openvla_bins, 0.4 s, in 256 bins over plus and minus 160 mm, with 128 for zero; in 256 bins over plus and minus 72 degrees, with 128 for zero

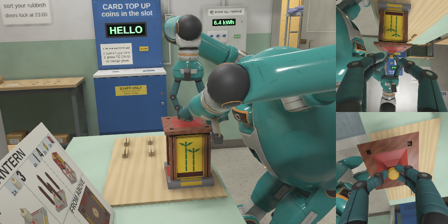R 59 -11 858, 1 96 28, -100 -1 5, 14, tips 0 -15 144, 12 15 146, -12 17 146. L 78 13 699, -10 24 96, -99 6 -11, 31, tips 0 25 145, 12 -24 147, -12 -24 147. Base. Camera 464, -3 -96 -27

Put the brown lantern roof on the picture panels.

128 137 130 128 128 128 22 128 104 142 128 148 138 128 150 138 128 128 128 128 128 128 63 128 128 128 128 128 128 128 128 128 128 128 128
